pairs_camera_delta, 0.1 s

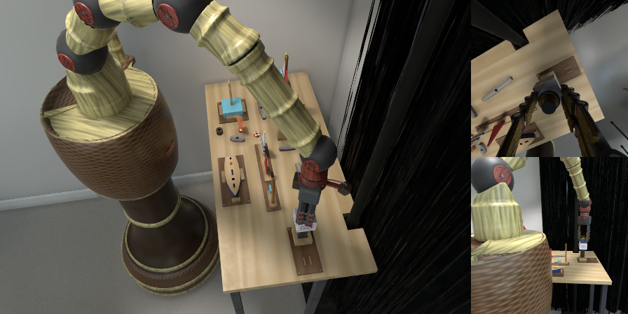R 203 154 1013, 7 59 80, -31 78 -54, 49. Camera 1098, -7 -60 -80

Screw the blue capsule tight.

position x=+0 y=-1 z=-1 rotation rx=-0.8 ry=-6.7 rz=-8.7
